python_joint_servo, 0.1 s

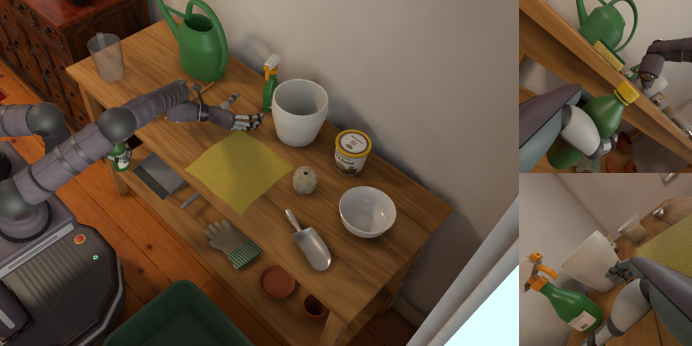R joints 9 56 20 74 45 -69 22, 853 -313 886, 98 -10 -18, -11 -99 0, 114, tips 15 -24 137, 21 110 141, 4 110 141, -13 110 136, -28 111 118. L joints -60 85 -27 135 12 -102 102, 460 -91 735, 26 -95 -17, -97 -26 -2, 5, tips 16 -25 138, 21 -48 139, 4 -42 137, -12 -46 133, -28 -68 120. Torso joints 394. Camera -29 -1220 2106, 45 43 -79, 71 -70 2
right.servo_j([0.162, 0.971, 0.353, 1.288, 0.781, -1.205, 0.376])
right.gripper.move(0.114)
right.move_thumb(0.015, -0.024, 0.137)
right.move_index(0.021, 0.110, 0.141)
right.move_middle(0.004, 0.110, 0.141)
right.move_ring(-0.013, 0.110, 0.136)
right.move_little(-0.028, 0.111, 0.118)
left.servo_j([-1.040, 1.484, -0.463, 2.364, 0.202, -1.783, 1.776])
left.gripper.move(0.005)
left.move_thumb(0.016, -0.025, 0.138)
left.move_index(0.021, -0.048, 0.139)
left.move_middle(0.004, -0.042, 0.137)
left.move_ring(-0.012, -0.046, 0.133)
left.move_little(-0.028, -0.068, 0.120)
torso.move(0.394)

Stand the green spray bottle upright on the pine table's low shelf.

right.move_thumb(0.015, -0.025, 0.137)
right.move_index(0.021, 0.109, 0.140)
right.move_middle(0.004, 0.110, 0.140)
right.move_ring(-0.013, 0.109, 0.136)
right.move_little(-0.028, 0.111, 0.119)
left.servo_j([-1.043, 1.483, -0.464, 2.367, 0.202, -1.780, 1.775])
left.gripper.move(0.000)
left.move_thumb(0.017, -0.041, 0.135)
left.move_index(0.020, -0.040, 0.136)
left.move_ring(-0.012, -0.045, 0.132)
left.move_little(-0.028, -0.066, 0.119)
